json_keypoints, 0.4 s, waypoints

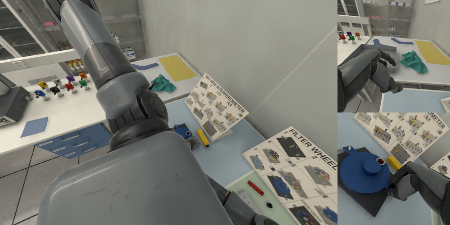R 307 254 59, -1 0 -100, 98 19 -1, 15, tips 16 30 123, 25 62 125, 6 61 124, -14 43 56. L 217 646 225, 61 22 -76, 34 -94 -1, 37, tips 17 -9 124, 27 -83 125, 6 -44 75, -13 -40 66. Base. Head 66 53. Camera 81 68 759, 25 55 -79, 91 -41 0
{"right": {"points": [308.2, 253.7, 179.2, 290.3, 250.6, 59.3, 324.4, 257.1, 59.1], "thumb": [16.4, 30.2, 123.5], "index": [24.9, 62.2, 124.6], "middle": [5.6, 60.7, 123.9], "ring": [-13.5, 42.7, 56.3]}, "left": {"points": [144.6, 619.4, 316.3, 226.9, 619.2, 224.5, 207.6, 673.3, 225.0], "thumb": [17.1, -9.4, 123.5], "index": [26.8, -82.7, 124.8], "middle": [5.6, -44.0, 74.9], "ring": [-13.1, -40.2, 66.3]}, "base": [0.0, 0.0, 0.000], "head": [1.150, 0.918]}

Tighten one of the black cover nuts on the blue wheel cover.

{"right": {"points": [308.1, 254.4, 179.0, 286.8, 249.9, 59.1, 327.8, 258.9, 58.9], "thumb": [16.3, 26.2, 123.5], "index": [25.0, 67.1, 124.7], "middle": [5.6, 65.8, 123.9], "ring": [-13.4, 42.4, 56.6]}, "left": {"points": [144.3, 619.5, 316.3, 226.8, 619.2, 224.5, 207.4, 673.4, 225.0], "thumb": [17.0, -9.6, 123.5], "index": [27.2, -83.3, 124.8], "middle": [5.6, -44.0, 75.0], "ring": [-13.4, -40.8, 65.8]}}
